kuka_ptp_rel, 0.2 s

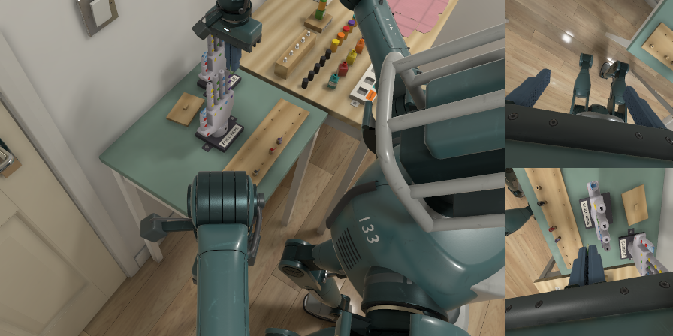R joints 122 59 -102 99 -71 103 -32, 434 -312 264, 0 0 -100, 95 -31 0, 3. L joints 135 45 -98 118 -51 97 -107, 316 156 310, 0 0 -100, 0 -100 0, 110. Torso joints 313. Base. Camera 259 336 877, 9 -53 -84, -97 -25 5

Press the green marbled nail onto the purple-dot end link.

R: PTP_REL {A1 1.66, A2 -0.39, A3 -1.86, A4 -4.78, A5 -0.26, A6 0.97, A7 -4.66}
R: GRIP(0.2)
